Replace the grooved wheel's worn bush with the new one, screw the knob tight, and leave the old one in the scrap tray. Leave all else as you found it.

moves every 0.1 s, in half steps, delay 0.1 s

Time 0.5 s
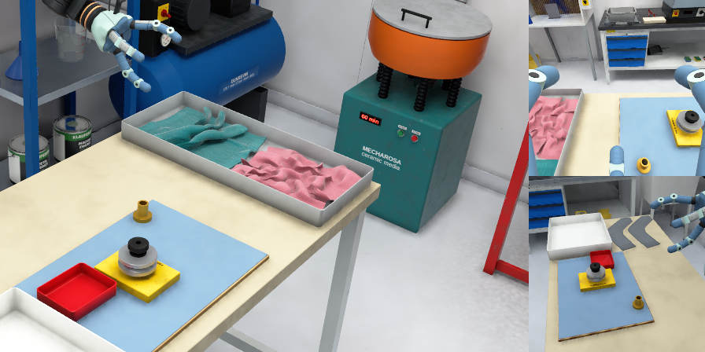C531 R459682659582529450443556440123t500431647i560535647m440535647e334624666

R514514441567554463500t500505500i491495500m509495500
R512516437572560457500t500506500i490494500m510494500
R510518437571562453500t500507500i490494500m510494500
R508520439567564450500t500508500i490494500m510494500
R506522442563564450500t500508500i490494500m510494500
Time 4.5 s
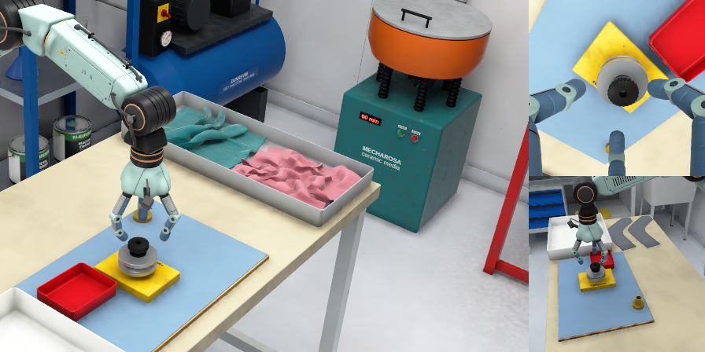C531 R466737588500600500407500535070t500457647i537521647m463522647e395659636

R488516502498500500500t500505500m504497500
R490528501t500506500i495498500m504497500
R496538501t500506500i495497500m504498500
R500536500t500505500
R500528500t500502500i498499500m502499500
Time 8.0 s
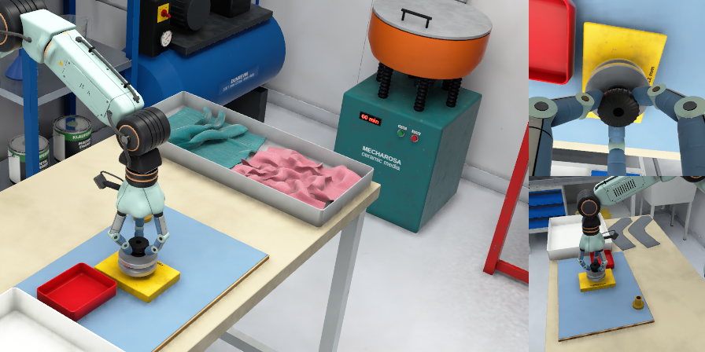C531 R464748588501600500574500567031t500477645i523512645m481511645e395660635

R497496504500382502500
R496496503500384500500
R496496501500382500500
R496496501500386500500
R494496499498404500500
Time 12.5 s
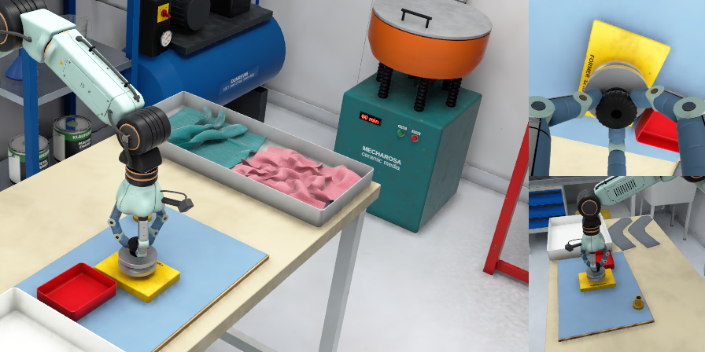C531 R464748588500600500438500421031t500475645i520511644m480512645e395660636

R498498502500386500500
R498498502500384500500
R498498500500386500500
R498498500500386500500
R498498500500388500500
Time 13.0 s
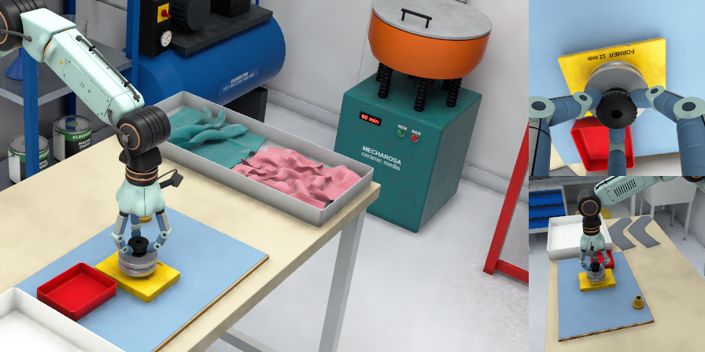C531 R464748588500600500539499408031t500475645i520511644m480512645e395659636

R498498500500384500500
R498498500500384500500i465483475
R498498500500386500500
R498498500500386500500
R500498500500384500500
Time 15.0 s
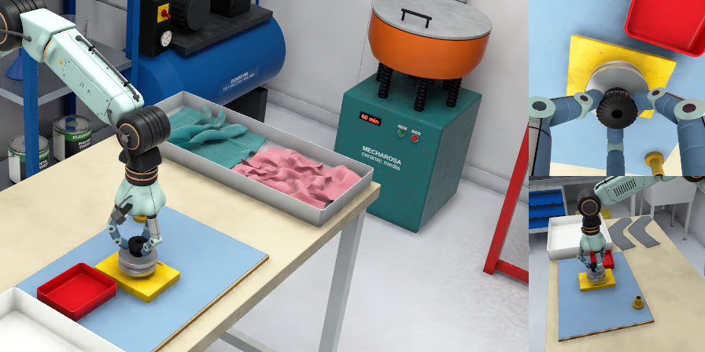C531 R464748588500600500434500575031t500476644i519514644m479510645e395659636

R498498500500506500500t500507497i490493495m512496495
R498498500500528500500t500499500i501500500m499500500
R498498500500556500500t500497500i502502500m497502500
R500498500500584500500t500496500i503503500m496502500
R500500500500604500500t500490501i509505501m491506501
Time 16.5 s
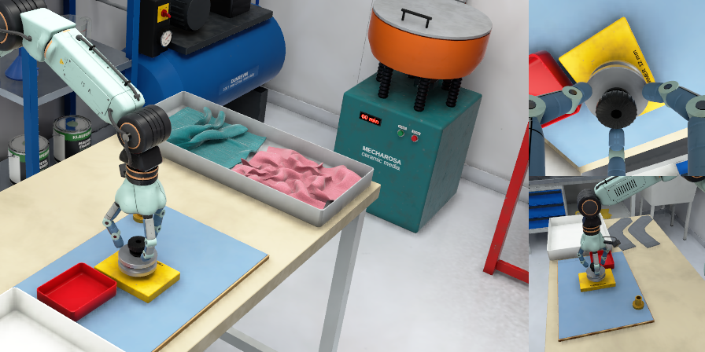C531 R464747589500600499599500486058t500463647i532519646m468518647e395659636

R500500500502616500500
R500500500502614500500
R500500500500612500500
R500500500500614500500
R500500500500614500500
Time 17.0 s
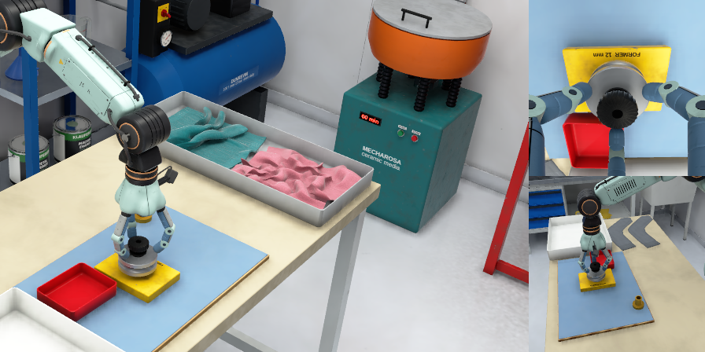C531 R464747589500600500535500406058t500463647i532519646m468518647e395659636

R500500500500614500500t500505500i497497500m505498500
R500500500500612500500
R500500500500614500500i496497500m504498500
R500500500500616500500t500506498i493496498m507496498
R500500500500612500500t500505500i497498500m504497500
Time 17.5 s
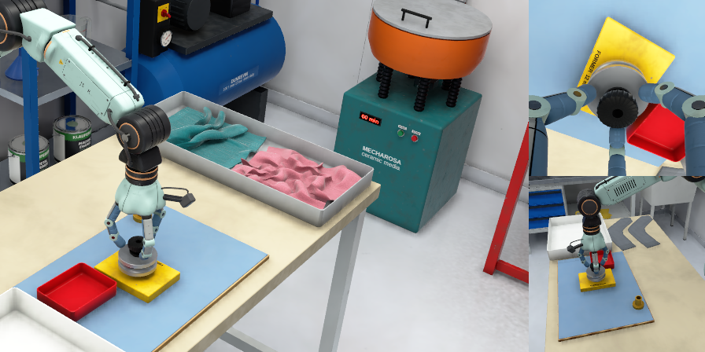C531 R464747589500600500434500425049t500468647i528516646m472516647e395659636

R500500500498594500500t500506500i495497500m505497500
R500500500498570500500t500511497i487493496m514492495
R500500500500538500500t500503500i498499501m503498500
R500500500500508500500
R500498500500474500500t500513495i483492493m515491493
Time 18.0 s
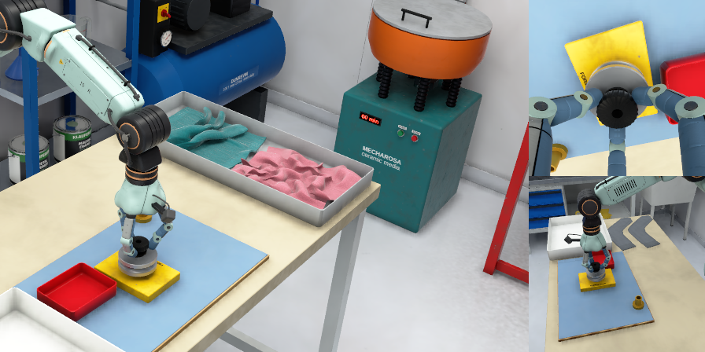C531 R464747589500600500402500480035t500475646i524513646m479513646e395659636

R500500500500444500500t500526487i468483480m530482480
R500500500500416500500t500524488i471484482m528484482
R498498500500396500500t500522489i474485484m527485483
R498498500500386500500t500522489i473484483m529485482
R498498500500388500500t500525487i470483480m532483479
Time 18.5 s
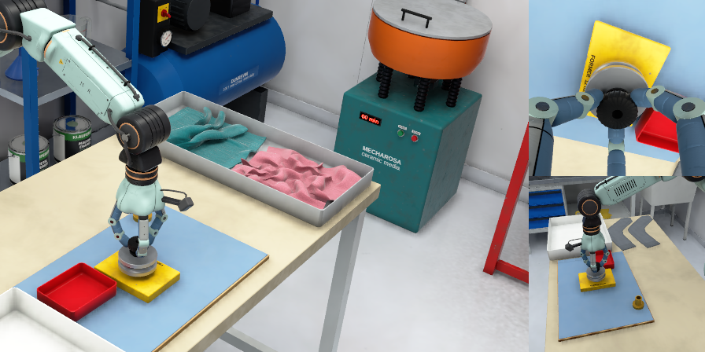C531 R464747589501600500438500421032t500477646i521512645m479511645e395659636

R500498500500386500500t500528484i467481476m534481475
R500498500500386500500t500529483i465481474m535480473
R500498500500386500500i466481475m535480474
R500498500500386500500t500528484
R500498500500386500500
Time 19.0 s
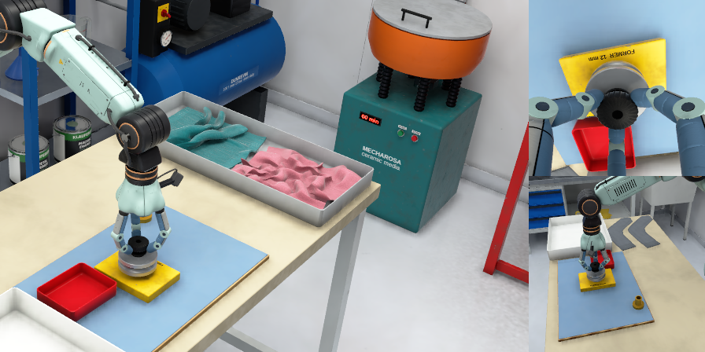C531 R464747589500600500539500408031t500477645i521512645m479512645e395659636

R500498500500384500500
R500498500500386500500
R500498500500386500500i466480474m536480473
R500498500500386500500
R500498500500386500500
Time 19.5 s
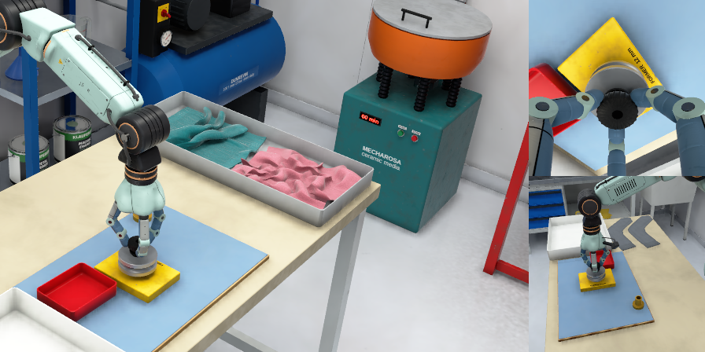C531 R464747589501600500600499491031t500477645i521511645m479512645e395659636

R502498500500386500500
R502498500500386500500
R500498500500386500500
R500498502500386500500
R500498502498386500500
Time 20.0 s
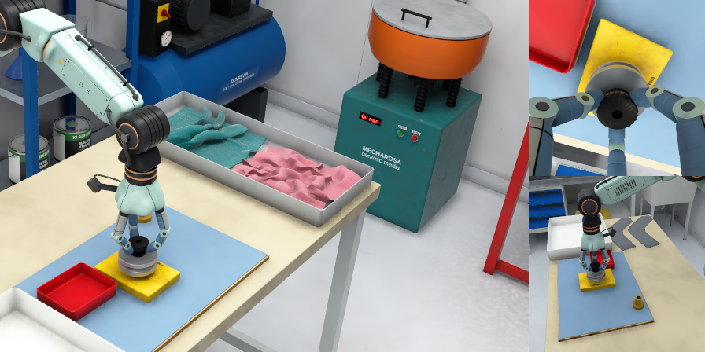C531 R464747588501600500555500583031t500477645i521511645m480512645e395659636

R500496502498386500500
R500496502500386500500
R500496502500390500500
R500496502500406500500t500529483i465482474
R500496502500428500500
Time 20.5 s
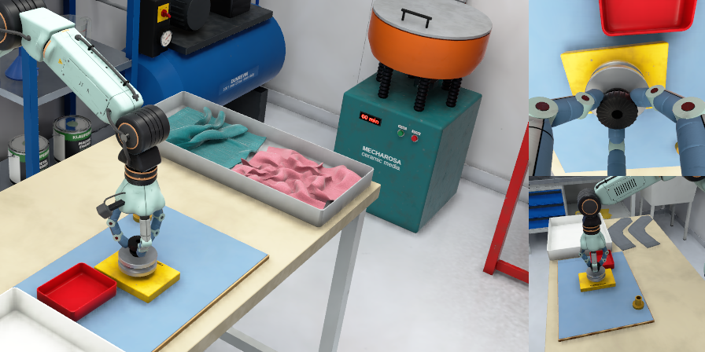C531 R464747588501600500456501590031t500477645i521511645m480512645e395659636

R500496502500460500500
R500498502500486500500
hold
hold
Rt500522489i472485482m529484481
R500496502500506500500t500508497i489494496m511494496
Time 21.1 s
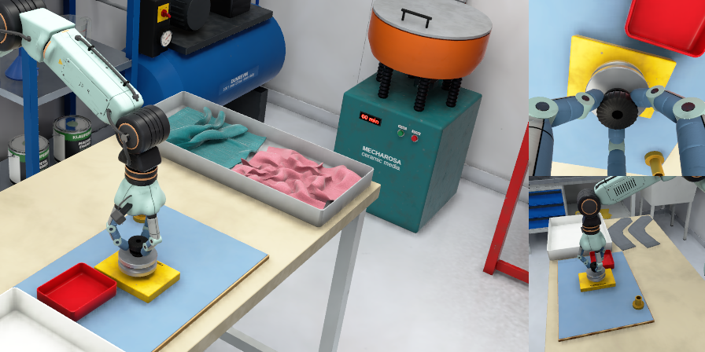C531 R464747588501600500434500575031t500477645i521512645m479512645e395659636

R500496502500530500500t500499500i501500500m499500500
R500498502500556500500t500497500i502502500m497501500
R500500502500584500500t500496500i503503500m496502500
R500500500500604500500t500489500i508507500m489506500
R500500500500614502500t500489500i509507500
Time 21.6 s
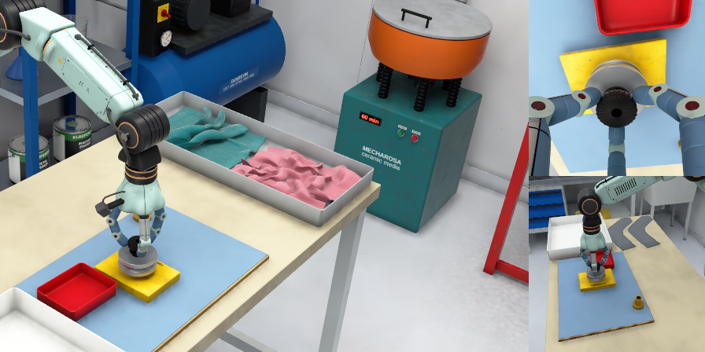C531 R464747589501600500478500597039t500473646i524513646m476514646e395659636

R500500500500614500500t500492501i507504501m493504501
R500500500500614500500
R498500500500614500500
R500500500500612500500
R500500500500614500500
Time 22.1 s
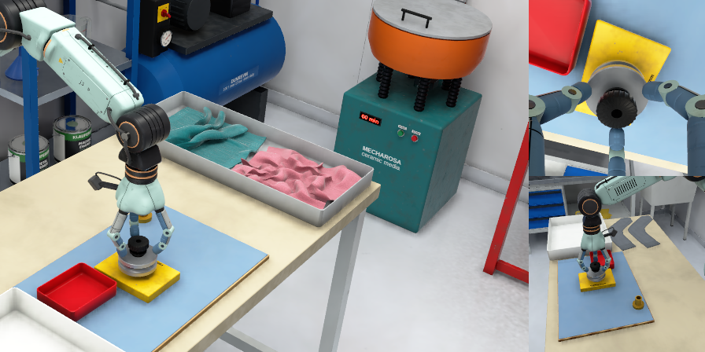C531 R464747588500600499575500566059t500463647i533519647m468518647e395659636

R500500500502614500500
R500500500502612498500
R500500500500614500500
R500500500500612500500
R500502500500614500500
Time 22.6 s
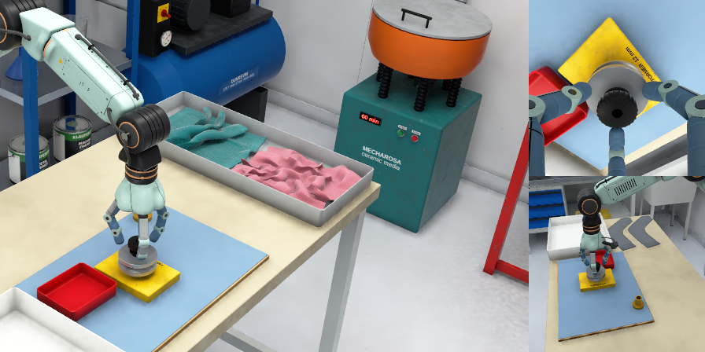C531 R464747589500600500594500465059t500463647i533518647m468518647e395659636

R500500500500614500500
R500500500500616500500
R500500500500612500500
R500500500500614500500
R500500500500614500500t500505500i495498500m504498500
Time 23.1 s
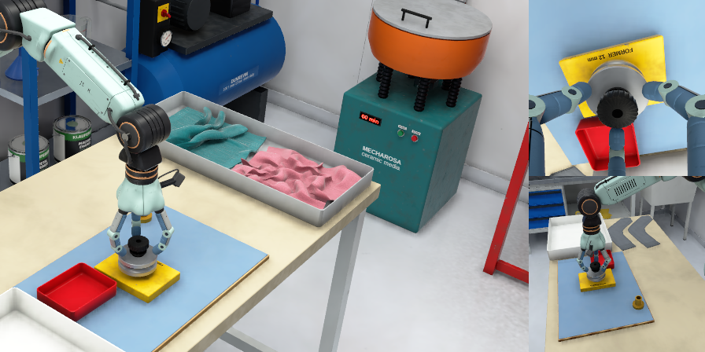C531 R464747589500600500514500401059t500463647i533518647m468518647e395659636

R500500500500614498500t500509498i489494497m511494497
R500500500500614498500t500504500i496498500m504498500
R500500500500614500500t500511497i487492496m513492496
R500500500500612500500t500503501i498499501m502499501
R500500500500596500500t500508501i497498501m503498501
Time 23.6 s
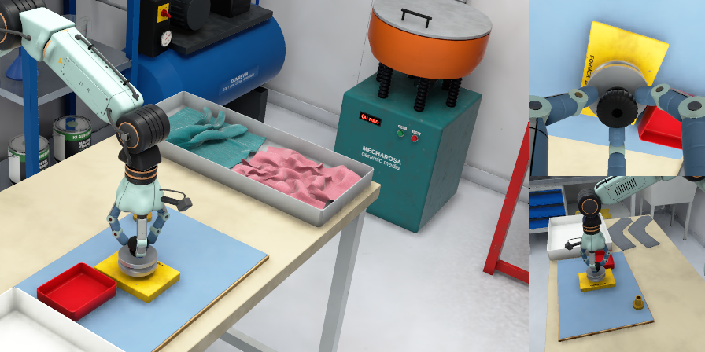C531 R464747589501600500420500440037t500472645i523513645m477513645e395659636

R500500500500572500500t500499501i499501501m500500501
R500500500500538500500t500512495i482491492m517490492
R500500500500508500500t500522487i469483480m530482480
R500500500500474500500t500520489i473485483m526484483
R500498500500444500500i475485484m525484484
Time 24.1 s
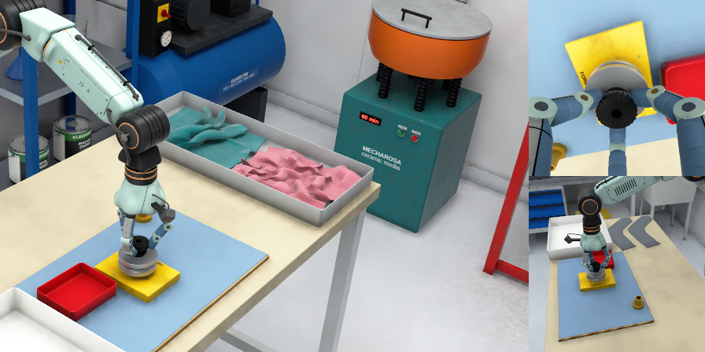C531 R464747588501600500403501476032t500476645i520512645m480512645e395659636

R500496500500416500500i476484485
R500496500500396500500t500519491
R500496500500388500500t500521490i474483483m527483482
R500496502500386500500t500524487i470481479m531481478
R500496502500384500500t500527485i467479475m534480474
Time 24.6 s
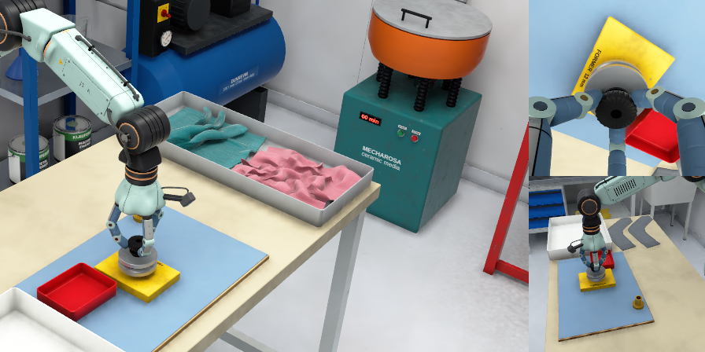C531 R464747588500600500456500410031t500476645i520512645m480512645e395659636

R500496502500386500500t500528483i466478473m535479472
R500496502500386500500
R500496502500384500500t500528484
R500496502500386500500
R500496502500386500500
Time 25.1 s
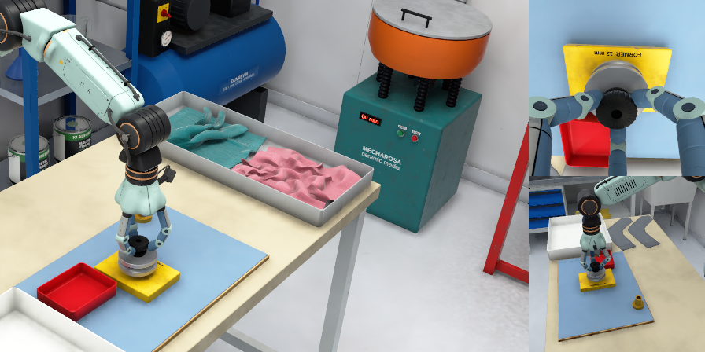C531 R464747588500600500559499419031t500477644i520512645m480513645e395659636

R500496500500386500500
R500496500500386500500
R498496502500386500500
R498496500500388500500
R500496500500384500500i467477473m534477472
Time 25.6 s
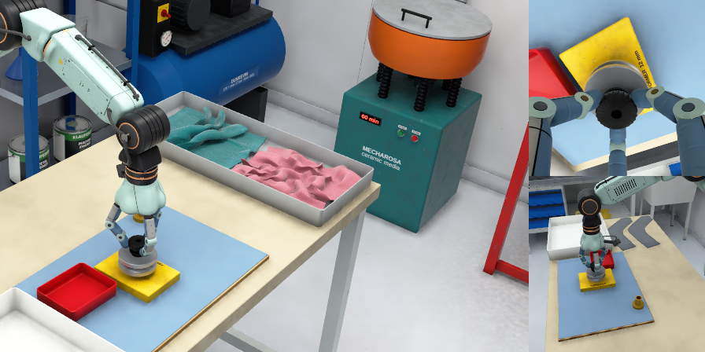C531 R464747588501600500599499513031t500477644i520512645m480512645e395659636

R498496500500386500500
R498496500498386500500
R498496500498384500500
R498496500500384500500
R500496500500384500500
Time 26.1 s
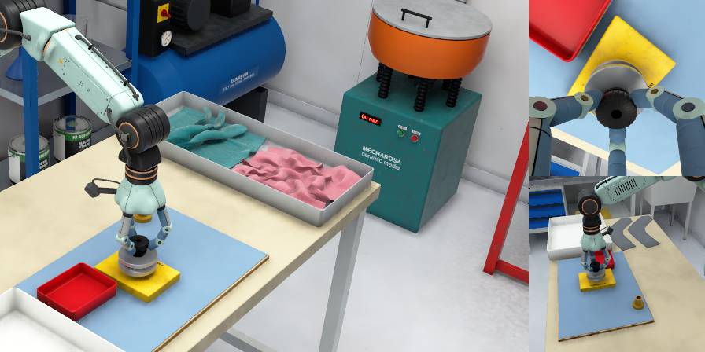C531 R464747589501600500535500594031t500476645i520512645m480512645e395659636

R500496500498386500500
R500496500498390500500
R500496498500406500500
R500496498500428500500
R500496500498458500500i467476473
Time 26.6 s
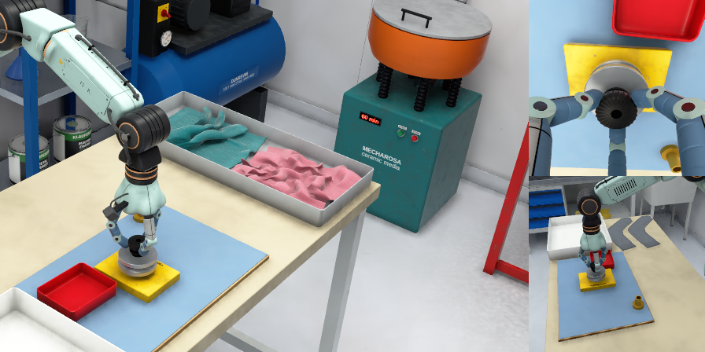C531 R464747589500600500444500583031t500477644i520512645m480512645e395659636

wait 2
Rt500525487i471478477m531479477
Rt500521490i475482483m526482483
Rt500507497i491493496m510493496
R500496498500506500500t500499500i501501500m499500500
R500496498500528500500t500497500i502502500m498501500
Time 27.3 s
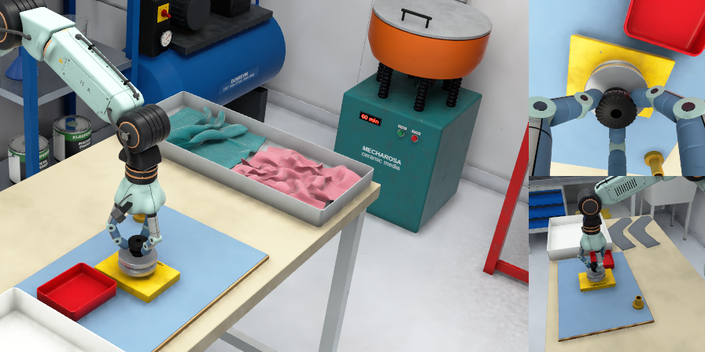C531 R464747589500600499434501575032t500476645i521512645m480512645e395659636

R500498498500556500500t500496500i504502500m496502500
R500500500500584500500t500489501i509506500m490504500
R500502500500606500500i509505501m488505500
R500502500500612500500t500493501m492504501
R500500500500612500500
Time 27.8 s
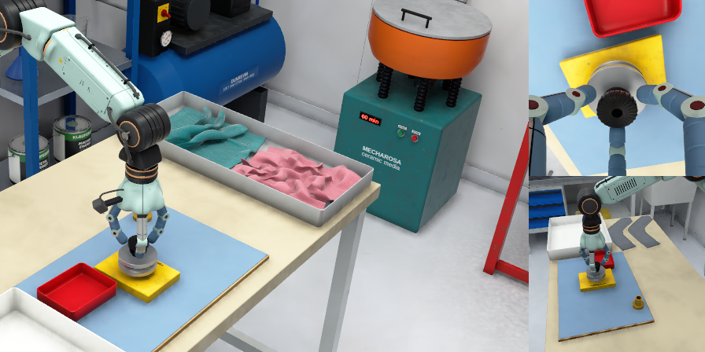C531 R464747588500600499489501599051t500466646i529517646m471517646e395659636

R500500502500614498500
R500500502500614498500m501499500
R500500500502614500500
R500500500502614500500
R500500500500614500500
